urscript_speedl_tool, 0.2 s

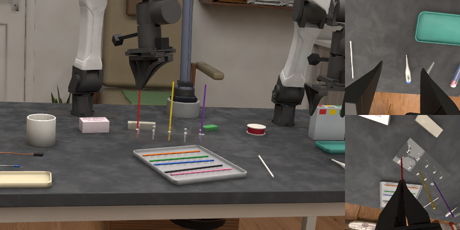R -62 259 1397, 13 99 -10, 66 -1 75, 3. L 394 281 1349, 0 100 0, 99 0 10, 75. Camera 399, 2 23 97, 100 -7 0

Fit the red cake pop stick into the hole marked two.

speedl(in_tool([-0.006, 0.001, -0.049, 0.00, -0.01, 0.00]), a=5) # right
rq_move(255) # right
speedl(in_tool([0.000, 0.000, 0.000, 0.00, 0.00, 0.00]), a=5) # left
rq_move(0) # left
